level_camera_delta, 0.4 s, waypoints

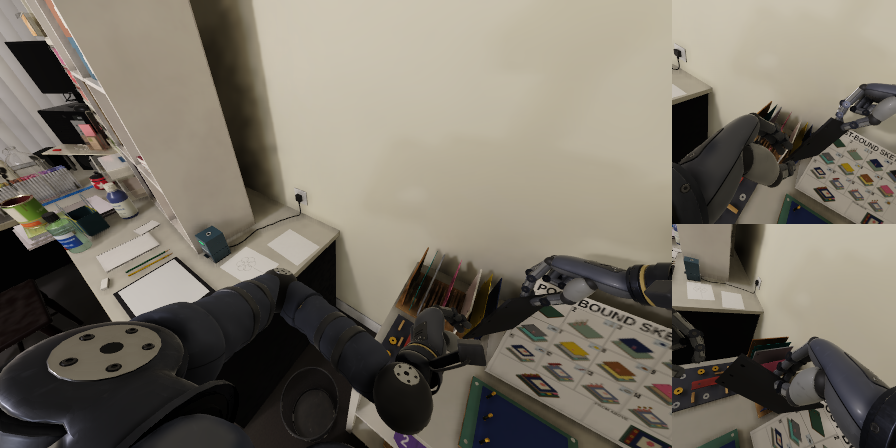R 393 397 252, -25 97 3, -22 -9 97, 0, tips 15 39 124, 24 53 125, 6 54 125, -10 43 56, -22 42 51. L 251 440 197, 86 51 6, 8 -1 -100, 16, tips 15 -31 124, 24 -62 125, 6 -62 125, -10 -40 66, -22 -39 59. Base. Camera 739, 0 64 77, 100 0 0

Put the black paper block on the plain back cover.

R503500457496517507500t502517493i497491496m500492496r500500500l500500500 L500501500500500500499t501500500i500500501m500500501r500500500l501500501 B500500500
